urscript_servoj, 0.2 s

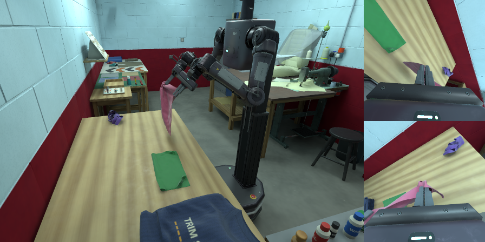R joints 7 20 -19 125 -40 -78 90, 516 -110 1134, 70 9 -71, -21 -92 -33, 2. L joints 16 21 -17 121 -78 -73 155, 516 117 1127, 66 -12 -74, 54 -61 58, 2. Torso joints 910. Base. Camera 788 1158 1463, -26 -87 -42, -96 28 0
servoj([0.1201, 0.3539, -0.3311, 2.1878, -0.7032, -1.3592, 1.5663]) # right
rq_move(251) # right
servoj([0.2835, 0.3700, -0.2931, 2.1057, -1.3557, -1.2721, 2.6986]) # left
rq_move(251) # left
set_torso([0.910])
set_base([0.000, 0.000, 0.0000])

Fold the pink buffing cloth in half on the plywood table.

servoj([0.0840, 0.3316, -0.3150, 2.2096, -0.7040, -1.3817, 1.5404]) # right
servoj([0.2222, 0.2880, -0.2224, 2.1279, -1.4109, -1.3251, 2.6537]) # left
rq_move(255) # left
set_torso([0.911])
set_base([0.000, 0.000, 0.0003])
